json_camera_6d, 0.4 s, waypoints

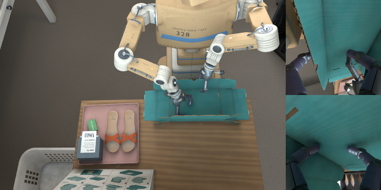R 242 82 1490, 49 60 64, 56 -78 30, 58, tips 0 -37 136, 0 37 137. L 317 -46 1493, -14 64 75, 0 76 -65, 66, tips 0 37 137, 0 -45 139. Base. Camera 2155, -11 -42 -90
{"right": {"position": [0.242, 0.082, 1.490], "rotation": [-0.673, -0.207, 0.710, 0.556, -0.775, 0.301], "gripper": 0.058, "thumb": [0.000, -0.037, 0.136], "index": [0.000, 0.037, 0.137]}, "left": {"position": [0.317, -0.046, 1.493], "rotation": [0.990, 0.091, 0.112, 0.004, 0.759, -0.651], "gripper": 0.066, "thumb": [0.000, 0.037, 0.137], "index": [0.000, -0.045, 0.139]}, "base": [0.000, 0.000, 0.000]}

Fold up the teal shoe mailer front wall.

{"right": {"position": [0.244, 0.087, 1.504], "rotation": [-0.678, -0.214, 0.703, 0.551, -0.781, 0.294], "gripper": 0.057, "thumb": [0.000, -0.036, 0.138], "index": [0.000, 0.037, 0.138]}, "left": {"position": [0.314, -0.003, 1.470], "rotation": [0.989, 0.092, 0.120, 0.006, 0.770, -0.638], "gripper": 0.048, "thumb": [0.000, 0.037, 0.137], "index": [0.000, -0.029, 0.134]}, "base": [0.000, 0.000, 0.000]}
